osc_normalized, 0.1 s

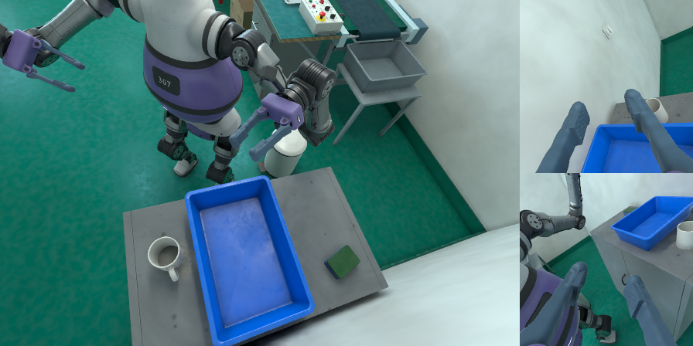R 425 -39 1205, -24 91 -34, 85 3 -53, 46. L 426 453 1296, 95 -25 -21, -31 -88 -36, 44. Camera 680 551 1693, -47 -11 -88, -46 88 14

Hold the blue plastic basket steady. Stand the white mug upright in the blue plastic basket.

[0.012, 0.072, -0.034, -0.032, 0.052, -0.034, 0.09, 0.057, 0.018, -0.111, 0.037, 0.015, -0.104, 0.12]
